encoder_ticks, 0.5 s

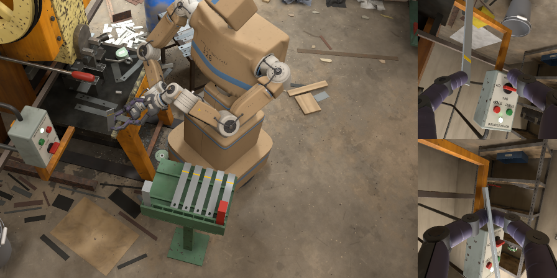R joints 44 19 -87 83 63 -51 -58, 579 -181 60, 95 -13 -28, 11 99 -9, 0, tips 0 -5 145, 0 8 146. L joints 69 -2 -40 84 -69 -54 16, 548 -55 242, 61 -54 -58, 46 84 -29, 45, tips 0 31 146, 0 -31 146. Torso joints 322. Base. Camera 1111 885 1655, -42 -37 -83, -71 70 5
2552,2268,1062,2990,2762,1462,1383,0,0,-5,145,0,8,146,2839,2027,1590,3000,1267,1438,2230,45,0,31,146,0,-31,146,322,0,0,2048

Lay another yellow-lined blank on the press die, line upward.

2484,2281,1106,2983,2862,1536,1548,0,0,21,128,0,-32,117,2937,2075,1465,2962,1216,1654,2150,46,0,31,146,0,-31,146,322,0,0,2048
